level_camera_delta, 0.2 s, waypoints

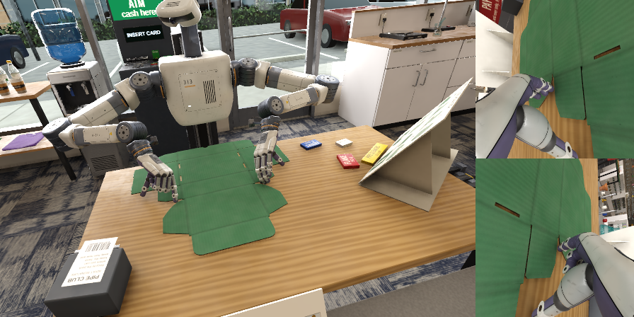R -291 514 631, -17 89 -43, 96 6 -27, 72, tips 15 -12 123, 15 106 124, 6 43 74, -10 40 67, -21 39 60. L 85 512 729, 37 89 -27, 67 -6 74, 96, tips 15 12 123, 19 -105 124, 4 -107 125, -13 -107 122, -28 -104 102. Base. Camera 528, -4 53 85, 100 7 0

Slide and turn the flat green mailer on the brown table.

R509502505500500500499t500500500i500499501m501500499r500500500l500500500 L489503500501500500500t500500500i501500501m500500500 B500500500
